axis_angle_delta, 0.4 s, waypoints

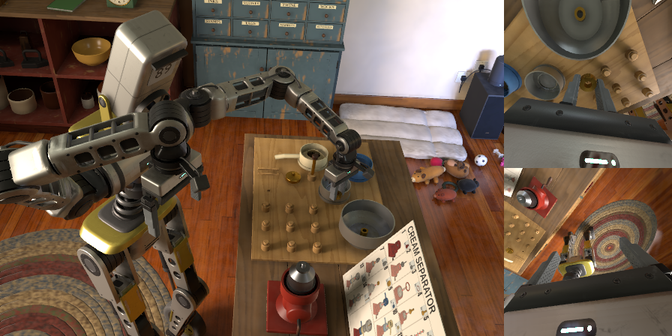R 354 -192 1330, 0 0 -100, 0 -100 0, 110. L 436 445 935, 0 0 -100, -25 -97 0, 28. Base. Camera 840 -676 2036, -41 63 -66, 82 57 4

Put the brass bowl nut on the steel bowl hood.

right position: 0.0 0.0 0.0
left position: 1.2 -14.4 5.0; rotation: -0.84 0.53 -0.09 0.3; gripper: 2.3
base: 0.0 0.0 0.0
